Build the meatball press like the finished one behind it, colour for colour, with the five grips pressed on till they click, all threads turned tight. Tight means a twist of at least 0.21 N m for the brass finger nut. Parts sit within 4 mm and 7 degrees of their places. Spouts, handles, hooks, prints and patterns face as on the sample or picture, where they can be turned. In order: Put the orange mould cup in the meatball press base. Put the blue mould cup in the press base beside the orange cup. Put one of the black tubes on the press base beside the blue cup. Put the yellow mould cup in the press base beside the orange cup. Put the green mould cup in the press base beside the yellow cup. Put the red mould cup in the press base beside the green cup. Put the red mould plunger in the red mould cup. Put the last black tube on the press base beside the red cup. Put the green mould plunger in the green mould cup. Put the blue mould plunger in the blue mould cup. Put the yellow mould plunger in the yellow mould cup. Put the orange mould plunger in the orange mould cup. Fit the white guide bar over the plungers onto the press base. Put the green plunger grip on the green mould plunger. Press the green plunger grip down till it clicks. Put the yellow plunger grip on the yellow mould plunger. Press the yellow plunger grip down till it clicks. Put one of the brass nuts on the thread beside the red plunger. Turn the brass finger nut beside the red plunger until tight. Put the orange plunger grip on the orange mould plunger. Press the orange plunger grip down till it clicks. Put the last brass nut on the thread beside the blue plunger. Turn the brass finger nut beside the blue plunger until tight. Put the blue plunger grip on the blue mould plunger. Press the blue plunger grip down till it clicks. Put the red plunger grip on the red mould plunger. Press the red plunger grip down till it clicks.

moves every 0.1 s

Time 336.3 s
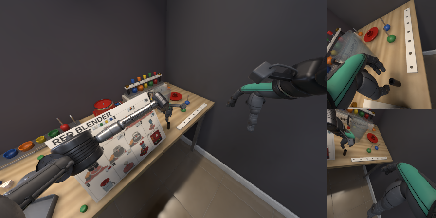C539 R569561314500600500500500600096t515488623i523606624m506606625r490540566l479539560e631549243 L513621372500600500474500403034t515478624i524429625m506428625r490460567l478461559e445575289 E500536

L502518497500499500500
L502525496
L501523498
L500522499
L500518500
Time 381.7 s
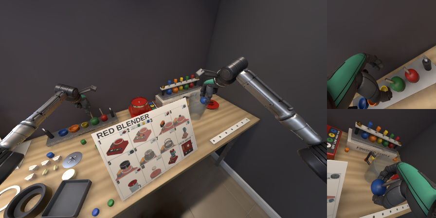C539 R560581364500600500500500600038t516519625i524573626m506572626r490543556l478542551e606565276 L386612380500600500551500414064t515493624i524414625m506414626r490460566l479461560e402567274 E500536

hold
hold
Rt500512497
R501498500500501500500 L501498499
R508492502500504500500 L506490497500502500500
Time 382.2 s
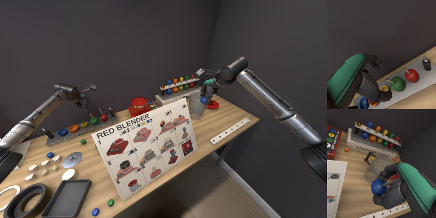C539 R560580364500600500501500600038t515520624i524573626m506572626r490543556l478542551e606565276 L386611379500600500551500414064t515493624i524414625m506414626r490460566l479461560e402567273 E500536

R517484504500508500500 L512480493500504500500
R527475507500513500500 L519468489500507500500
R534469508500516500500 L524460486500509500500
R538465509500518500500 L528455484500510500500
R539464510500519500500 L530455483500511500500
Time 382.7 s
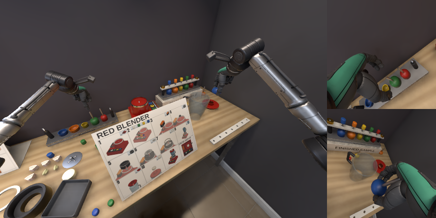C539 R573568368500600500522500597038t515520624i524573626m506572626r490543556l478542551e607560278 L396596374499600501541501409064t515493624i524414625m506414626r490460566l479461560e397565269 E500536

R537464510500519500500 L532458482500512500500
R534467509500517499500 L535463481499513499500e491490494
R528474507500514499500 L541475478499515499500
R520481505500510499500 L546488475499517500500
R511489503 L550497473500518500500
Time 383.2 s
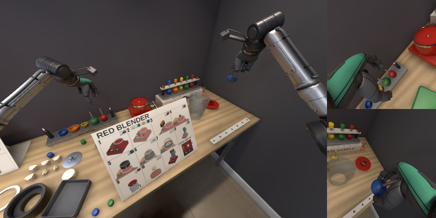C539 R589554371500600499547501588038t515520624i524573626m506572626r490543556l478542551e605551283 L415581364499600501519501402064t515493624i524414625m506414626r490460566l479461560e392561265 E500536

R504496501501502500500 L550500472499518500500
L550500472499518499500
L550500473499518499500
L549500474500518499500
L546500476500517500500
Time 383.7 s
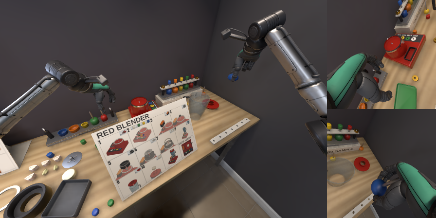C539 R590553372500600500549500587038t515520624i524573626m506572626r490543556l478542551e605550283 L442580350500600501485501401064t515493624i524414625m506414626r490460566l479461560e391564262 E500536

Rt502511498 L536500480499513500500
L526500486499509500500
L514500493500505499500
L505500497
hold
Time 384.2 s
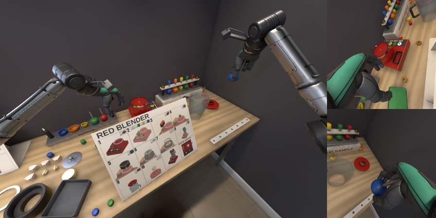C539 R590553372500600500549500587038t516519624i524573626m506572626r490543556l478542551e605550283 L451581345500600501474500403064t515493624i524414625m506414626r490460566l479461560e393565262 E500536

hold
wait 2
B500501501
B499505508
B497512521
B494521537
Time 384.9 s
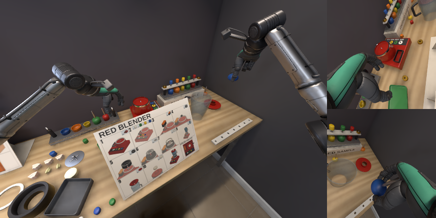C539 R590553372499600500549500587038t516519624i524573626m506572626r490543556l478542551e602550283 L450581345500600500474500403064t515493624i524414625m506414626r490460566l479461560e390565261 E500536

B491530551
B488537563
R495497498500500499500 B486542572
B485544577
B485545579
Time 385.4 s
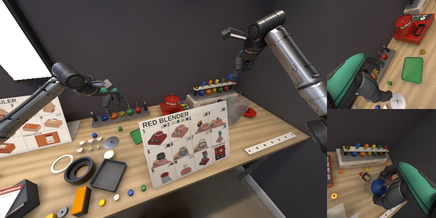C539 R590553372500600500549500587038t516519624i524573626m506572626r490543556l478542551e605550282 L451581345500600500474500403064t515493624i524414625m506414626r490460566l479461560e393565262 E500536

B486543577
R501499499t500511498i500492498m499495498 B487541572
B489536563
B491530552
B493521538
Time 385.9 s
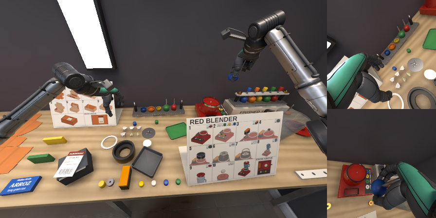C539 R590553372500600500549500587038t515519624i525572625m505571625r490543556l478542551e606550283 L451581345501600500474501403064t515493624i524414625m506414626r490460566l479461560e394565262 E500536

B496513522
B499506511
Ri499493499m500497499 B503508513
B505515527
B507526543
